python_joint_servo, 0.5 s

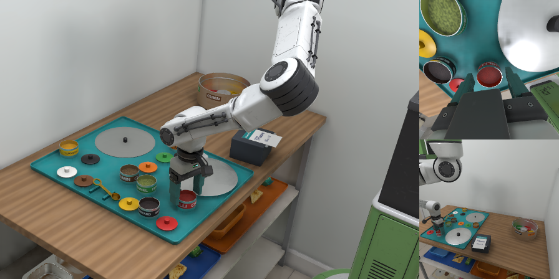R joints -120 80 133 110 -61 -55 10, 433 280 45, 0 0 -100, -23 -97 0, 72. Torso joints 563. Base. Camera -203 1237 893, 45 -74 -50, -82 -56 10
arm.servo_j([-2.091, 1.390, 2.322, 1.914, -1.071, -0.960, 0.177])
arm.gripper.move(0.072)
torso.move(0.563)
base.move(0.000, 0.000, 0.000)

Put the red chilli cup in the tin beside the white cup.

arm.servo_j([-2.091, 1.389, 2.322, 1.912, -1.070, -0.960, 0.177])
arm.gripper.move(0.045)
